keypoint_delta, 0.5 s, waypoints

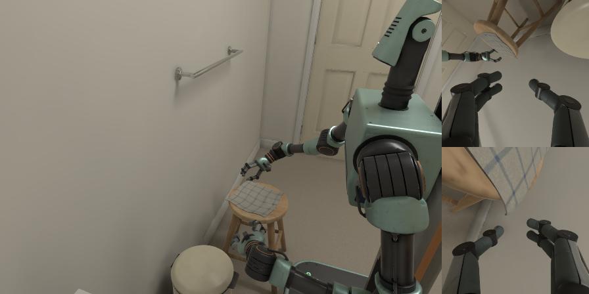R 148 855 1284, -78 58 -25, -55 -82 -17, 38, tips 0 -28 146, 12 27 146, -12 27 147. L 92 709 720, -8 42 90, -85 45 -28, 45, tips 0 32 145, 12 -31 147, -12 -30 147. Camera 1311, 0 47 89, 100 -1 0

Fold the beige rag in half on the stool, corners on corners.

R514507464497496499502504501t500500500i500500500m500500500 L500500500496502499504498501t500500500i500500500m500500500
